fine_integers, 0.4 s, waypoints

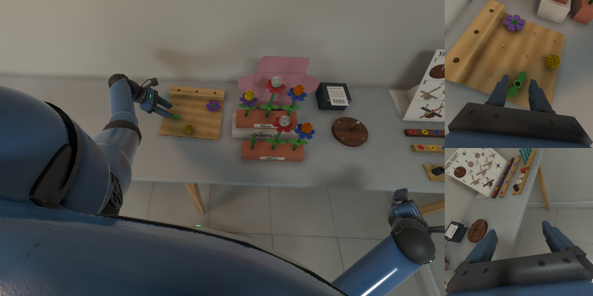R 454 -431 962, 71 -41 -57, -65 -70 -30, 94. L 565 486 857, 31 -57 -76, -88 -47 0, 43. Base. Camera 91 26 1604, 45 19 -87, 39 -92 0
45378,-43142,96172,24562,-11921,14156,9400,56497,48558,85699,22758,-13651,8434,4314,0,0,0

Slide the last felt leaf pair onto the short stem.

45341,-43163,96189,24564,-11920,14161,9400,57112,47375,83148,22781,-13595,8490,3914,10,-30,-1
